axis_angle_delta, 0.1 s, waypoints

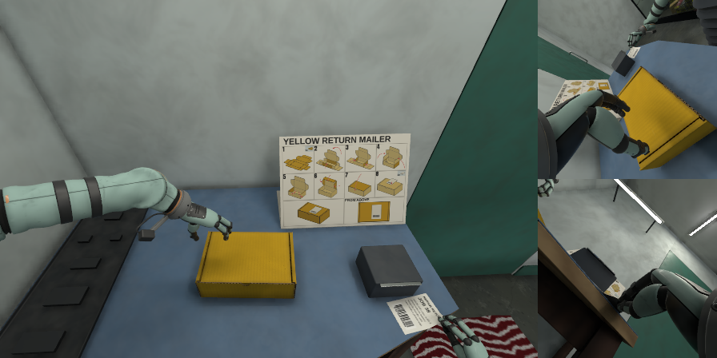R 364 -417 812, 94 18 -30, 29 9 95, 0, tips 12 35 104, 17 42 105, 4 43 104. L 504 143 955, 14 0 -99, -8 100 -1, 59, tips 13 -4 105, 17 -75 105, 3 -76 106. Base. Head 0 35. Camera 114 -1 1450, 78 0 -63, 0 -100 0

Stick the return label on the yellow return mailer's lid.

right position: 0.0 0.2 0.6; rotation: -0.87 0.49 0.00 3.4; gripper: 0.1; thumb: 0.6 3.2 -1.9; index: -0.2 -2.0 -1.1; middle: 0.0 -0.9 -0.5
left position: -0.1 0.1 0.0; rotation: -0.09 -0.05 0.99 0.4; gripper: 5.9; thumb: 0.0 0.0 0.0; index: 0.0 0.0 0.0; middle: 0.0 0.0 0.0
base: 0.0 0.0 0.1
head: -0.2 0.1
